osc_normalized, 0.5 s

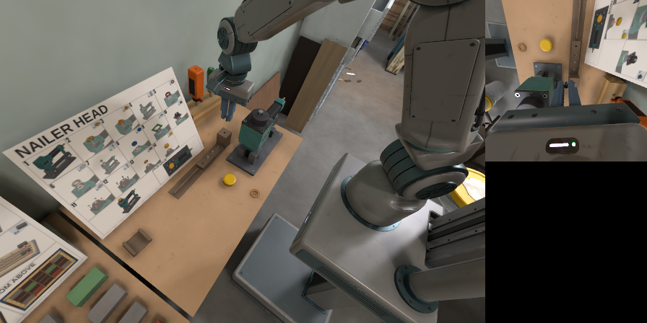R 515 39 214, 0 0 -100, 98 20 0, 8. Base. Camera 253 453 650, 24 -56 -79, -81 -57 16

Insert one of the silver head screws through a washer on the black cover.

[-0.178, -0.416, 0.368, -0.001, -0.004, 0.556, 0.90, 0.000, 0.000, 0.000]
